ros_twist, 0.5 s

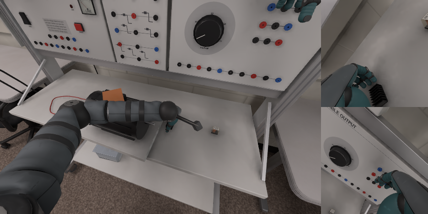R 505 -114 1274, 0 0 -100, 100 0 0, 96, tips 15 -12 123, 21 106 124, 4 106 125, -13 107 122, -28 104 102. L 506 100 829, 2 17 -98, -99 11 0, 64, tips 15 -7 124, 21 -86 125, 4 -87 125, -12 -86 122, -28 -88 109. Camera 132 26 1324, 66 22 -72, 31 -95 0

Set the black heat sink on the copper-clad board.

right_twist: {linear: {x: 0.000, y: 0.000, z: 0.000}, angular: {x: 0.00, y: 0.00, z: 0.00}}
right_gripper: {position: 0.096}
right_thumb: {thumb_x: 0.000, thumb_y: 0.000, thumb_z: 0.000}
right_index: {index_x: 0.000, index_y: 0.000, index_z: 0.000}
right_middle: {middle_x: 0.000, middle_y: 0.000, middle_z: 0.000}
right_ring: {ring_x: 0.000, ring_y: 0.000, ring_z: 0.000}
right_little: {little_x: 0.000, little_y: 0.000, little_z: 0.000}
left_twist: {linear: {x: 0.000, y: -0.001, z: -0.001}, angular: {x: 0.00, y: 0.00, z: 0.00}}
left_gripper: {position: 0.032}
left_thumb: {thumb_x: 0.000, thumb_y: -0.034, thumb_z: 0.000}
left_index: {index_x: 0.000, index_y: 0.035, index_z: 0.000}
left_middle: {middle_x: 0.000, middle_y: 0.036, middle_z: 0.000}
left_ring: {ring_x: 0.000, ring_y: 0.036, ring_z: 0.000}
left_little: {little_x: 0.001, little_y: 0.022, little_z: -0.001}
